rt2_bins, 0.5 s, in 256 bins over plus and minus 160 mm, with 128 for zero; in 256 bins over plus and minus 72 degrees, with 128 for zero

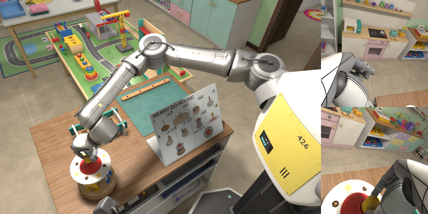R 743 -206 230, 0 1 -100, 90 -43 -1, 14, tips 15 29 134, 17 72 136, 7 47 74, -11 43 65. L 658 139 559, 13 -73 -67, -86 -42 30, 104, tips 9 10 133, 25 -112 135, 7 -113 135, -11 -113 131. Base. Camera 540 265 1009, -13 -67 -73, -99 16 3

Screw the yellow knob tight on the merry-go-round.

0 128 128 128 128 128 23 255 128 128 129 128 128 128 128 129 124 128 130 125 128 128 128 128 128 128 0 128 128 128 128 128 128 128 128 128 128 128 128 128 128 128
